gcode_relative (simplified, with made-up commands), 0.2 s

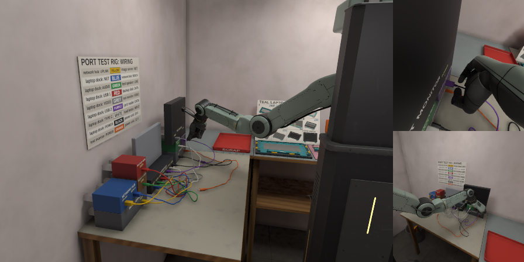R 498 683 92, -8 38 -92, 99 -5 -11, 6, tips 22 38 129, 24 76 130, 8 52 88, -13 48 80. Base. Camera -871 314 545, 94 23 -27, 24 -97 1

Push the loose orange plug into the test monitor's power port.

G91 G1 X-21.7 Y-17.0 Z5.3 A0.7 B-0.1 C1.9 S5.6
M100 (index) 0.2 -1.5 -0.2
M100 (middle) 0.0 0.3 1.0
